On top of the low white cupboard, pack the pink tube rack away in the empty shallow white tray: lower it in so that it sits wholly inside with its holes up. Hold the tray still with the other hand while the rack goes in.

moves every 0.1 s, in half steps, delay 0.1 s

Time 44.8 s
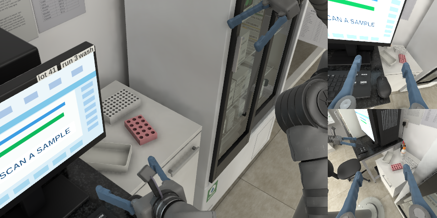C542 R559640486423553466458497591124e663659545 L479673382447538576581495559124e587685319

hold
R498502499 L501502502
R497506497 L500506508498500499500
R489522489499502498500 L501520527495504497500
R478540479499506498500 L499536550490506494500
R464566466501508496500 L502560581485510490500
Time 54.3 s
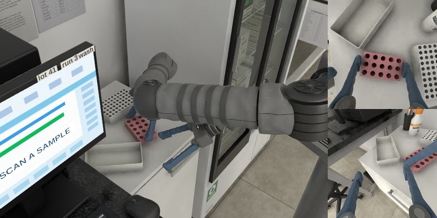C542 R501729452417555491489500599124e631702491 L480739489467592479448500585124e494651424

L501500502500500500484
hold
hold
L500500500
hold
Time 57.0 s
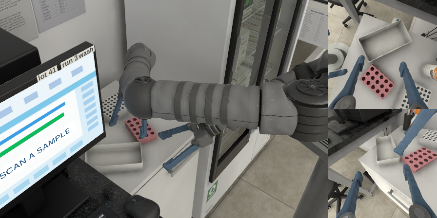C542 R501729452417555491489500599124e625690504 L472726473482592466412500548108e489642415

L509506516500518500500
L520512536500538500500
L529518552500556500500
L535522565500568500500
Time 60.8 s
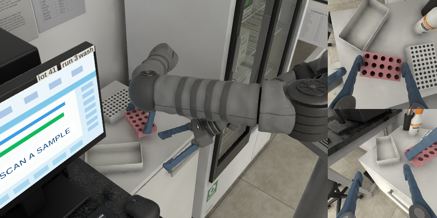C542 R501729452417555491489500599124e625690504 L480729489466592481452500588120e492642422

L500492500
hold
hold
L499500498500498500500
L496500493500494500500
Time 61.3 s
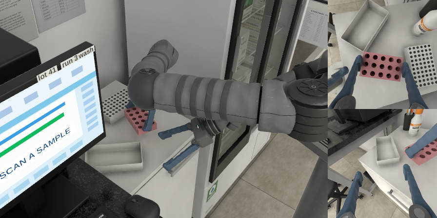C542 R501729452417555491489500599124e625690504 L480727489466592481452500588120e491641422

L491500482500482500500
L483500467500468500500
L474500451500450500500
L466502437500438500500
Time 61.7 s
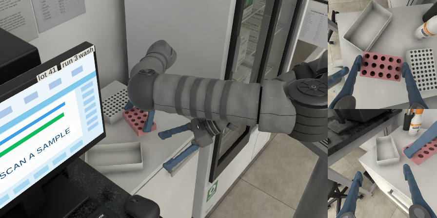C542 R501729452417555491489500599124e625690504 L479727487467592479447500585120e491641421

L461502428500428500500
L463502427500430500500
Re494488508 L473500449500448500500
Re486474516 L486500473
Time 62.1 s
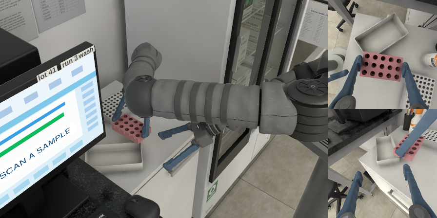C542 R501729452417555491489500599124e625690504 L472727475479592468417500556120e490642416

Re479464522 L495500491498490501500
R493504504 L490500478498478501500
R481508507 L478500456500456500500
R461516515501500502500 L466500437500436500500
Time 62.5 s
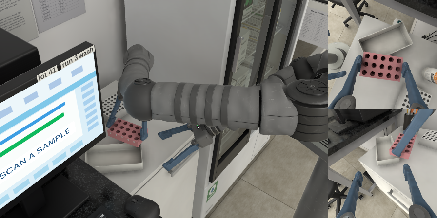C542 R501729452417555491489500599124e622685507 L471727471483592465410500544120e489643414

R441522520 L464502429502428499500
R423526523 L465502435500434500500
R415528522 L472500445500446500500
R422524511 L481500462500462500500
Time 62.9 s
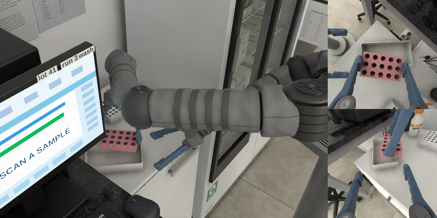C542 R493733455417555491489500599124e617683504 L465727460498592462400500507120e488644408

R437520505 L488500478500478500500
R456512500 L495500491500490500500
R471508500
R485506498
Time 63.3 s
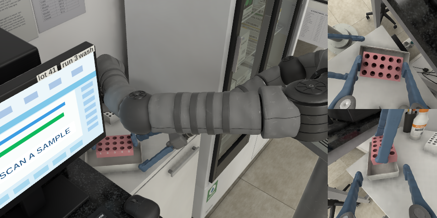C542 R481736456417554491489500599124e608678496 L462727455505592462401501489120e488645405

hold
hold
hold
R500500500499500502472 L501502496500498500500
L502504491
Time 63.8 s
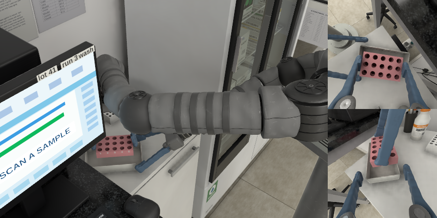C542 R479737456417555491489500599124e607678494 L462727455505592462401501489120e488645405

L502506485
R500498500500500500500 L502504485
L503504489
hold
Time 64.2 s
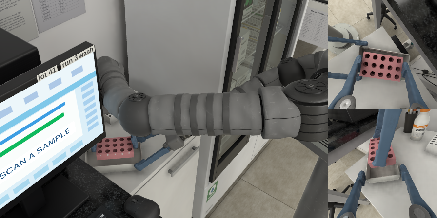C542 R479737456416554491489500599102e607678494 L462728453505592462401501488120e487645403

R500500500
R500500500500500500493
R500500500500500500504
hold
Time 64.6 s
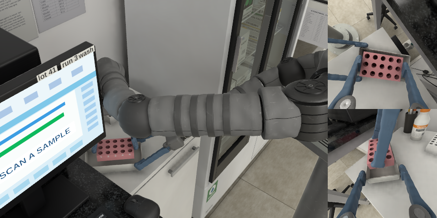C542 R479737456416554491489500599102e607678494 L463728453505592462401501488120e487645402

hold
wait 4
L498502501
L496506501
L495520504
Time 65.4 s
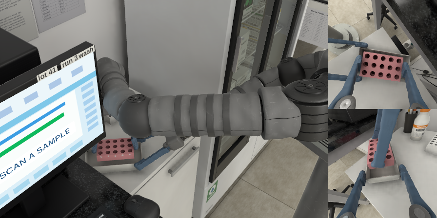C542 R479737456416554491489500599102e607678494 L463728453505592462401501488120e487645402

L495532504
L497544503
L498546501
L500540500
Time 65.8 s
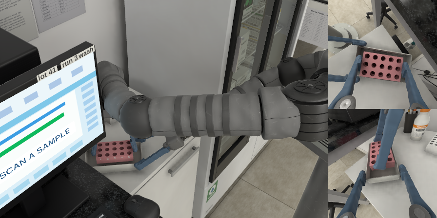C542 R479737456416554491489500599102e607678494 L462733453505592462401501488120e488647404

L500528500
L500516500
hold
hold
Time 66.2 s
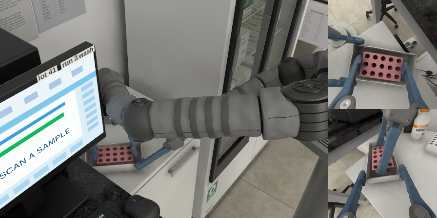C542 R479737456416554491489500599102e607678494 L462738453505592462401501488120e489651405

hold
L500502500500500500510
hold
hold
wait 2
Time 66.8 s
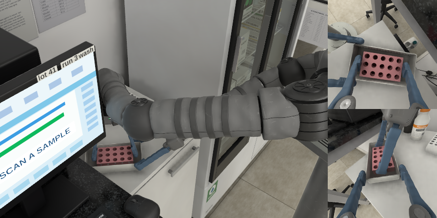C542 R479737456416554491489500599102e607678494 L462739453505592462401501488124e489651405

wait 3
L500494500
L500482500
L502458501500504500500
L508432506500508500500
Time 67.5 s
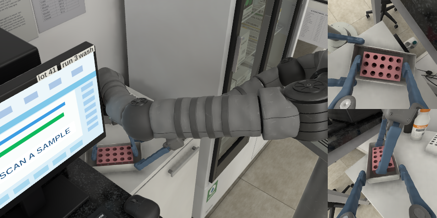C542 R479737456416554491489500599102e607678494 L462738453505592462401501488124e489650405

L521406515500518500500
L536388525500530500500
R500500500 L544390531500536500500
L543408529498534499500
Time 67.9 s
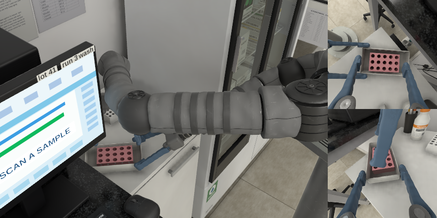C542 R479737456416554491489500599102e607678494 L466722456500593462400500500124e487643403

L531438521498526499500
L517468510
hold
hold
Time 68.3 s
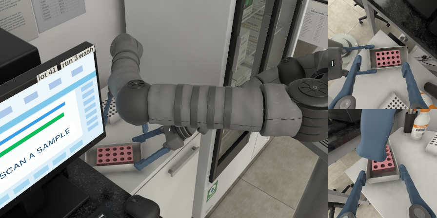C542 R479737456416554491489500599102e607678494 L471711459495592462401500515124e486635403

hold
R500500500500500500522
hold
hold
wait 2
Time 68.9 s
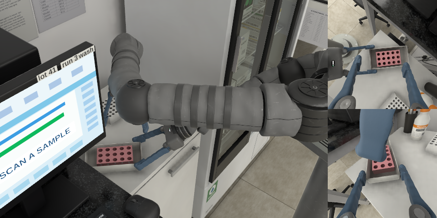C542 R479737456416554491489500599104e607678494 L471711459495592462401501515124e486635403

hold
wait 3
R506498500
R517494502
R537488504
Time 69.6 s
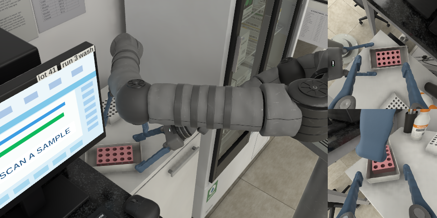C542 R479737456416554491489500599124e607678494 L471711459495592462401501515124e486635403

R557482509
R583468514
R603458519
R610452522
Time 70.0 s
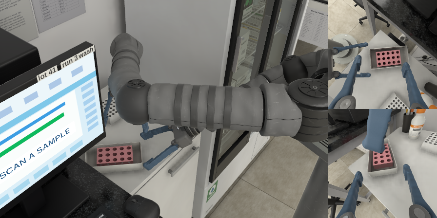C542 R487734457416554491489500599124e614680502 L471711459495592462401501514124e486635403

R603452519
R579462515
R555472512
R529486507
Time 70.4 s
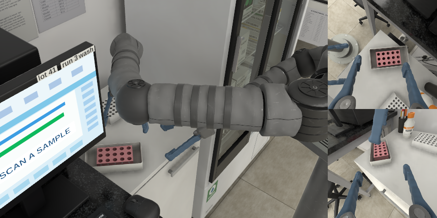C542 R505726461416554491489500599124e627682515 L471711459495592462401501514124e486635403

R513494503
hold
hold
hold
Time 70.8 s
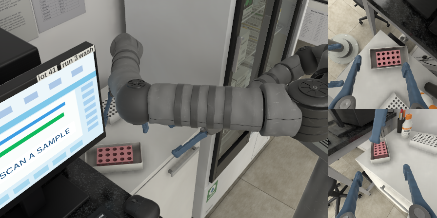C542 R508725461416554491489500599124e629682518 L471711459495592462401501514124e486635403

hold
hold
hold
hold
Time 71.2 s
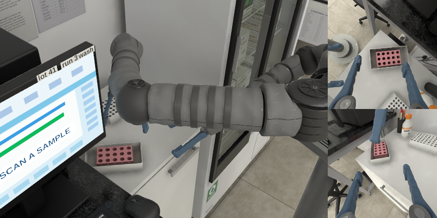C542 R508725461416554491489500599124e629681518 L471711459495592462401501514124e486635403

hold
hold
hold
hold
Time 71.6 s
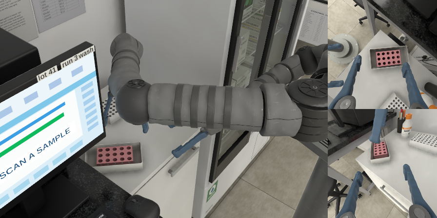C542 R508725461416554491489500599124e629681518 L471711459495592462401501515124e486635403

done
